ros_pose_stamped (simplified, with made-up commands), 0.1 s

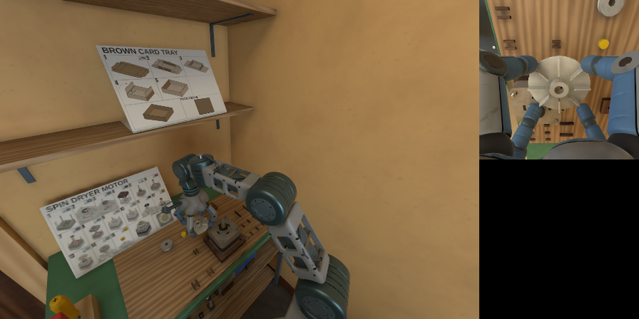R 512 110 175, 0 0 -100, 90 -43 0, 82, tips 0 -50 157, 50 0 157, 0 50 157, -50 0 157. Base. Camera 23 128 727, 80 -33 -50, -38 -93 0
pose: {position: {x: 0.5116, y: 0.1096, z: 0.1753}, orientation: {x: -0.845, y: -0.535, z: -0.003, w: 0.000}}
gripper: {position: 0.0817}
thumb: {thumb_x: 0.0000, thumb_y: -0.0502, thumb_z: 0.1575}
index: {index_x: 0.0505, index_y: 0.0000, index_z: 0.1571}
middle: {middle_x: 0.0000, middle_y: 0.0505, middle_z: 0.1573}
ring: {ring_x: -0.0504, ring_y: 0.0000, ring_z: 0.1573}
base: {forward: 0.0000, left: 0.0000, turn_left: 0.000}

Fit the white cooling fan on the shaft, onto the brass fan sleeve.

pose: {position: {x: 0.5041, y: 0.0651, z: 0.1952}, orientation: {x: -0.845, y: -0.535, z: 0.001, w: 0.000}}
gripper: {position: 0.0670}
thumb: {thumb_x: 0.0000, thumb_y: -0.0449, thumb_z: 0.1569}
index: {index_x: 0.0431, index_y: 0.0000, index_z: 0.1558}
middle: {middle_x: 0.0000, middle_y: 0.0421, middle_z: 0.1558}
ring: {ring_x: -0.0431, ring_y: 0.0000, ring_z: 0.1559}
base: {forward: 0.0001, left: 0.0000, turn_left: 0.000}
